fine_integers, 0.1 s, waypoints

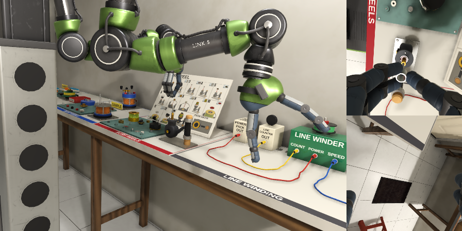R 235 -555 185, 19 -55 -82, 46 -68 56, 126, tips 0 -75 146, 12 74 147, -12 74 147. L 483 21 194, -6 -2 -100, 100 7 -6, 4, tips 0 10 145, 12 -10 146, -12 -10 147. Base. Camera -327 -747 338, 72 67 -21, 69 -72 7
23505,-55533,18461,24328,6836,434,12610,0,-7486,14559,1151,7369,14671,-1151,7369,14671,48293,2083,19376,-21217,-22760,804,353,0,1028,14490,1151,-1044,14620,-1152,-1028,14672,0,0,0

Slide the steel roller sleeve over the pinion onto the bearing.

23522,-55510,18467,24272,7018,412,12610,0,-7483,14560,1152,7360,14675,-1152,7360,14675,48272,726,17786,-21386,-22613,911,0,0,458,14293,1151,-732,14508,-1152,-535,14477,-8,17,8
